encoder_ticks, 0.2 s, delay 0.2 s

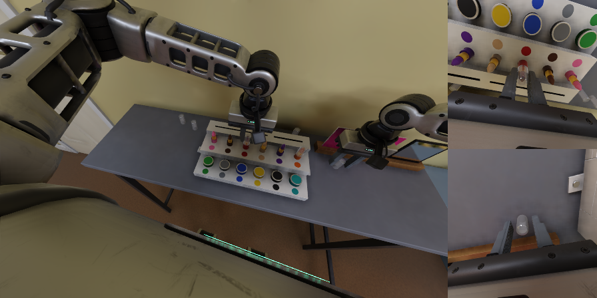R joints 93 51 -113 99 89 -69 43, 449 -259 28, 0 0 -100, -8 100 0, 35. L joints 96 22 -103 108 -94 78 -90, 402 42 93, 11 1 -99, -7 100 0, 19. Torso joints 422. Base. Head 18 55. Camera 109 22 444, 54 18 -82, 31 -95 0
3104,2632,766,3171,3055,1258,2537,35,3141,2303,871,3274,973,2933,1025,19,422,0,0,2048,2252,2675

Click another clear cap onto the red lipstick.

3104,2632,766,3170,3055,1258,2536,35,3131,2301,865,3268,964,2927,1024,9,422,0,0,2048,2250,2673
